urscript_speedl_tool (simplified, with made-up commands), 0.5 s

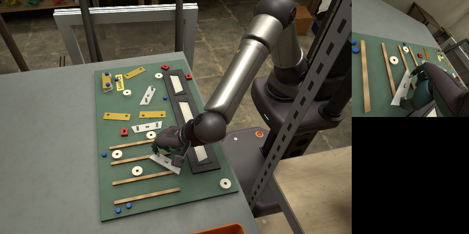R -20 692 446, 0 100 0, -84 0 54, 48, tips 15 4 125, 15 90 126, 6 44 71, -10 40 63, -21 39 58. Base. Camera 737, 1 75 66, 100 -1 0

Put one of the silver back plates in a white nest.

speedl(in_tool([-0.021, -0.013, -0.024, 0.00, 0.00, 0.16]), a=5)
rq_move(168)
set_thumb([0.000, 0.000, 0.000])
set_index([0.000, 0.000, 0.000])
set_middle([0.001, 0.000, -0.009])
set_ring([0.000, 0.000, -0.008])
set_little([0.000, 0.000, -0.005])
set_base([0.000, 0.000, 0.000])
